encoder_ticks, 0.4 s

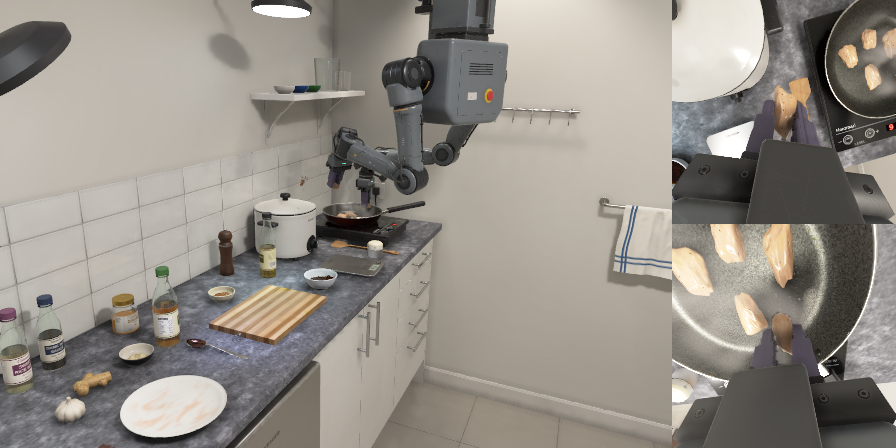R joints 20 -7 -19 65 -2 -86 -3, 518 -70 137, 0 0 -100, 43 -90 0, 20. L joints -10 -8 8 124 -47 -92 34, 417 210 285, 38 -1 -93, -3 -100 0, 23. Torso joints 772. Base. Camera -1157 1547 708, 73 -63 -28, -65 -76 1
2276,1968,1836,2789,2021,1065,2009,20,1938,1959,2140,3460,1515,996,2437,23,772,0,0,2048

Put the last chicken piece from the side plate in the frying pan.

2328,1958,1845,2630,2027,1173,2012,19,1939,1958,2141,3459,1515,996,2435,22,772,0,0,2048
